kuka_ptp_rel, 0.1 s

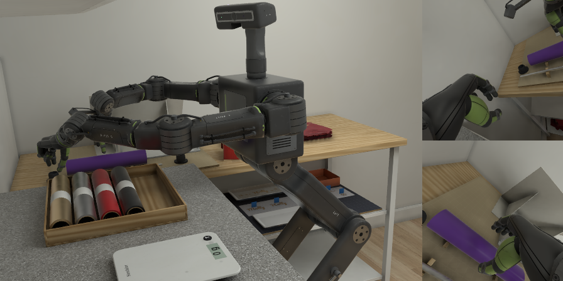R joints 90 59 -89 97 58 -115 119, 475 -432 111, -4 -3 -100, 0 -100 3, 80, tips 15 -1 124, 21 94 126, 4 94 126, -12 95 121, -27 95 107. L joints 86 -3 -80 41 101 -39 -25, 654 -160 152, 18 -30 -94, -47 81 -35, 26, tips 15 -26 124, 24 -67 125, 6 -67 125, -10 -40 66, -21 -39 60. Torso joints 344. Base. Camera 675 1234 579, -35 -89 -28, -92 38 -5

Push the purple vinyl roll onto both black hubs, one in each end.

R: PTP_REL {A1 0.02, A2 0.08, A3 -0.08, A4 0.27, A5 0.28, A6 -0.29, A7 0.91}
R: GRIP(80.0)
L: PTP_REL {A1 -0.02, A2 -0.04, A3 0.08, A4 -0.11, A5 0.01, A6 -0.06, A7 -0.10}
L: GRIP(25.9)
